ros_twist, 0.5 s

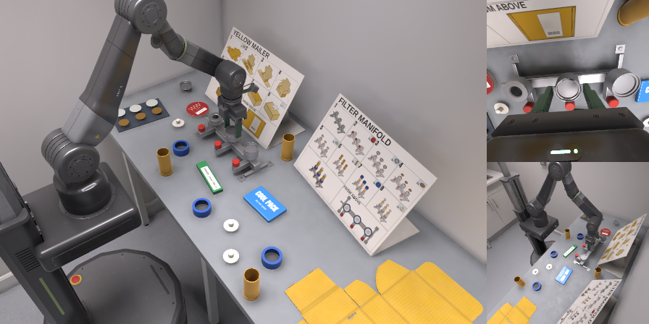R 593 1 96, 0 0 -100, 1 -100 0, 59. Base. Camera -38 -951 1087, 41 57 -71, 82 -58 0

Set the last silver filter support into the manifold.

twist: {linear: {x: -0.001, y: 0.001, z: 0.024}, angular: {x: 0.00, y: 0.00, z: 0.02}}
gripper: {position: 0.069}
cmd_vel: {linear: {x: 0.000, y: 0.000}, angular: {z: 0.000}}
